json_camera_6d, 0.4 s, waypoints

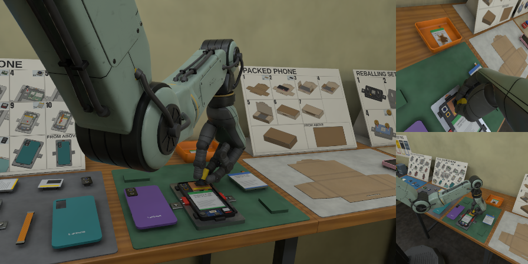R 13 95 733, -42 90 -10, 65 37 66, 7, tips 19 42 149, 30 67 148, 8 67 148, -13 52 67. Camera 328, 5 -96 -27
{"arm": {"position": [0.013, 0.095, 0.733], "rotation": [-0.633, -0.218, 0.743, 0.648, 0.375, 0.663], "gripper": 0.007, "thumb": [0.019, 0.042, 0.149], "index": [0.030, 0.067, 0.148], "middle": [0.008, 0.067, 0.148], "ring": [-0.013, 0.052, 0.067]}}

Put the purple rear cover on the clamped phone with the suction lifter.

{"arm": {"position": [0.012, 0.098, 0.732], "rotation": [-0.633, -0.212, 0.744, 0.659, 0.356, 0.662], "gripper": 0.000, "thumb": [0.023, 0.066, 0.139], "index": [0.028, 0.058, 0.144], "middle": [0.008, 0.065, 0.147], "ring": [-0.013, 0.052, 0.067]}}
